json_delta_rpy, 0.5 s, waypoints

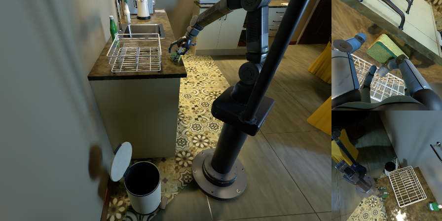R 558 -31 940, 44 23 -87, -46 89 0, 120, tips 0 -68 147, -16 0 110, 0 68 147, -52 0 147. Camera -151 903 1423, 50 -57 -65, -75 -66 0

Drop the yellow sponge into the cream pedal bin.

{"arm": {"position": {"x": 0.5, "y": 0.4, "z": -9.6}, "rotation": {"roll": 0.0, "pitch": 0.0, "yaw": -0.1}, "grip": 0.81, "thumb": {"thumb_x": 0.0, "thumb_y": -0.2, "thumb_z": 0.0}, "index": {"index_x": -4.8, "index_y": 0.0, "index_z": -15.2}, "middle": {"middle_x": 0.0, "middle_y": 0.4, "middle_z": -0.1}, "ring": {"ring_x": 0.4, "ring_y": 0.0, "ring_z": 0.0}}}
